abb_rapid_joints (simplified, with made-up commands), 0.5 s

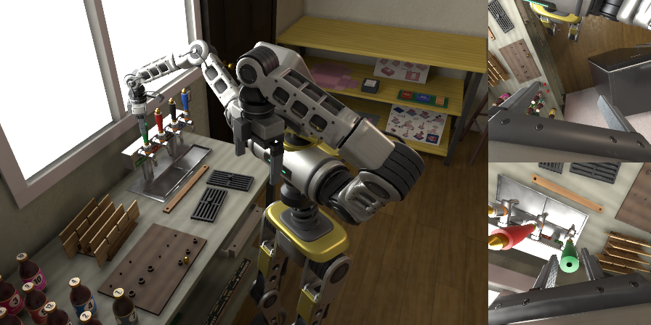R joints 1 124 -48 74 -39 64 160, 243 -675 315, 0 -1 -100, 41 91 -1, 44. L joints 154 32 -99 89 -33 115 -114, 280 136 643, 0 0 -100, 0 100 0, 110. Torso joints 487. Base. Camera 665 661 1124, -45 -67 -59, -82 57 -1
T_ROB_R: MoveAbsJ [1.3,123.6,-48.3,73.7,-39.5,64.4,159.9], v10, fine, tool0;
T_ROB_R: g_MoveTo 43.6;
T_ROB_L: MoveAbsJ [154.3,32.2,-98.8,89.3,-33.5,114.7,-114.0], v10, fine, tool0;
T_ROB_L: g_MoveTo 110.0;
Set_torso [487.2];
Set_base [0.0,0.0,0.0];

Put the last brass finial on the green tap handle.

T_ROB_R: MoveAbsJ [2.2,126.5,-47.4,72.4,-38.2,68.5,158.9], v80, fine, tool0;
